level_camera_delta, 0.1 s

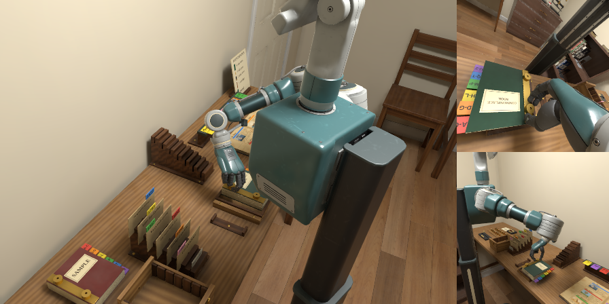R 94 878 990, 0 100 1, 57 1 -82, 24, tips 15 28 124, 24 67 125, 6 66 125, -10 40 66, -21 39 59. Base. Camera 955, 6 60 80, 100 -9 0

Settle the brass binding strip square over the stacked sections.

R500501500500500500492t500504500i500496500m500495500r500500500l500500500 B500500500
